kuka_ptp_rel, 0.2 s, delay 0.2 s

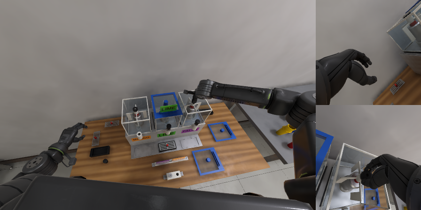R joints 86 43 -105 101 45 -67 89, 570 -182 350, -2 1 -100, 96 -27 -2, 21, tips 13 22 104, 20 56 105, 5 57 105, -9 36 47, -18 35 43. L joints -62 40 30 124 145 3 -97, 334 415 315, 56 0 -83, -83 1 -56, 34, tips 13 -16 105, 20 -62 105, 5 -63 105, -8 -34 55, -18 -33 50. Torso joints 911. Base. Head 5 52. Camera 127 7 849, 62 5 -79, 8 -100 0

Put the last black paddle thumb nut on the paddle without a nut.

R: PTP_REL {A1 2.94, A2 2.81, A3 -4.53, A4 3.42, A5 -2.77, A6 9.15, A7 -6.46}
R: GRIP(24.1)
R: SET_thumb({thumb_x -1.2, thumb_y -8.2, thumb_z 2.1})
R: SET_index({index_x 1.0, index_y 6.3, index_z 1.0})
R: SET_middle({middle_x 0.0, middle_y 4.1, middle_z 1.0})
L: PTP_REL {A1 0.23, A2 -0.37, A3 -0.18, A4 -0.17, A5 -0.21, A6 -0.28, A7 -0.16}
L: GRIP(34.7)
SET_torso({t1 1.7})
